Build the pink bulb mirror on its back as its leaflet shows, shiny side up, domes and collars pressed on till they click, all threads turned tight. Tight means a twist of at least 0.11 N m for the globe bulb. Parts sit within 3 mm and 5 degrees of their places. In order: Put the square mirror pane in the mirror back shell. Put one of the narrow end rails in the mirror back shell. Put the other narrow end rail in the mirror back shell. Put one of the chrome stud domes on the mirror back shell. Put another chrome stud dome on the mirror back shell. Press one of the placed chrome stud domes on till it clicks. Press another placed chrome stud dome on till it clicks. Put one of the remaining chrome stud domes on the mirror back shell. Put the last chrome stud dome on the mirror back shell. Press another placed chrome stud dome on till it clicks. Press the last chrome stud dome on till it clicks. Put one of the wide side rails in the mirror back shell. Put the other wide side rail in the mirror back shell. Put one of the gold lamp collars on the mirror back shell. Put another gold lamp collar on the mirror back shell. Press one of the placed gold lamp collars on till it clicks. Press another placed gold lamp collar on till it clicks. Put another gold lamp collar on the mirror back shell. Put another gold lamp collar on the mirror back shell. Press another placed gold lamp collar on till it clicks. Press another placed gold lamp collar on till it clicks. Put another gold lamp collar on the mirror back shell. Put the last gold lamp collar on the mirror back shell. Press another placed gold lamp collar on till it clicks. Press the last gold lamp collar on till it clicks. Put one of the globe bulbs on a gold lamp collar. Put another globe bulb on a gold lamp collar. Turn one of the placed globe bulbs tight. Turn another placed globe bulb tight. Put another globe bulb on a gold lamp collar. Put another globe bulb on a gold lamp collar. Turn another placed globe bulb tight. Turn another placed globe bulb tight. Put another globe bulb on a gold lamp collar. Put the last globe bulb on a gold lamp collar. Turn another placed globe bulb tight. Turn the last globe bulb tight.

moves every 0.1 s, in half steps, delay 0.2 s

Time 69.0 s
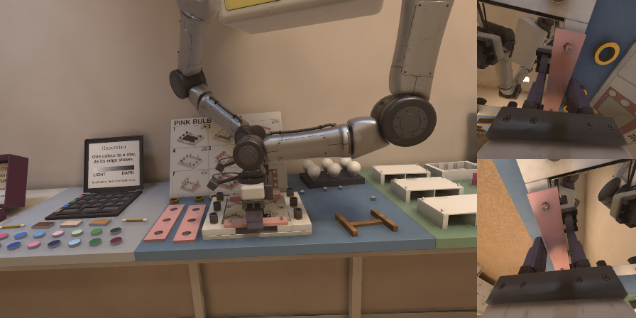C513 R505580414500600500505500600039e585520401 L507580461500600500504500600039e458488507

R533448515500504500500
R560458527500508500500 L502492501
R582480536500510500500 L503474499
R593500541500510500500 L510458502500490500494
R597508543500510500500 L528450510500470500500
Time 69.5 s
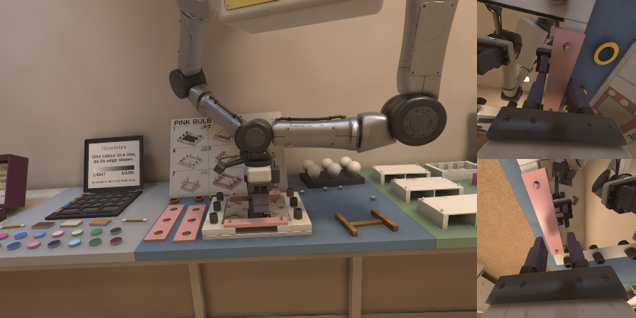C513 R514570418500600500509500600033e597520403 L507579461500600500504500600039e457487508

R595510542501510498500 L551460518500450500500
R595510542501510498500 L567482521500440500500
R595510542500510500500 L577502523500436500500
R598510541500512500500 L581510525500436500500
R597508543500512500500e578474506 L583512526500436500500
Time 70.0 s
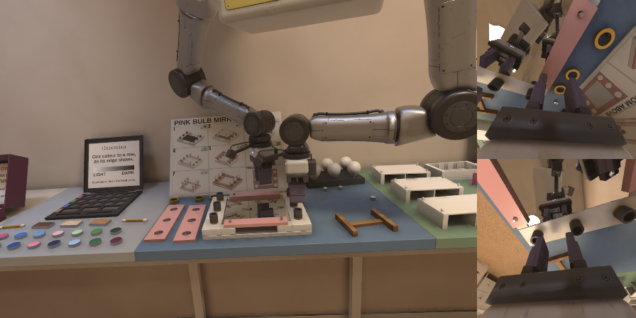C513 R540572429500600500518500598033e619517403 L519570465500600500467500594033e460489507

R595508542500510500500 L581512525500436500500
R594510544500510500500 L583512526500434500500
R593510541500510500500 L583510526500436500500
R595510542500510500500 L581512525500436500500
R595508542500510500500 L580512527500436500500
